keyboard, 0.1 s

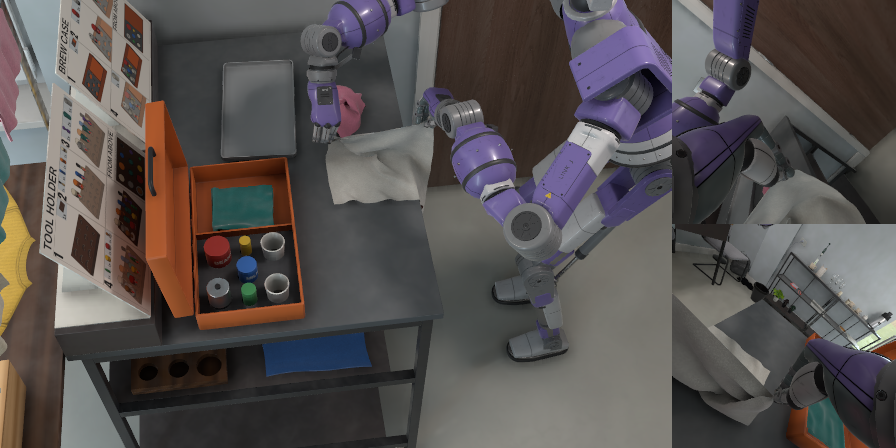R -42 1607 1399, -8 100 -2, 12 0 -99, 0, tips 17 41 125, 17 52 126, 4 44 124, -13 47 121. L 189 1588 1425, -28 94 19, 6 22 -97, 0, tips 9 -44 123, 20 -40 121, 4 -53 127, -13 -48 122. Base. Camera 2507, -1 81 58, 100 2 0

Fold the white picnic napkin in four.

R> d2 f5 s12 i1 L> d2 f6 s13 i1
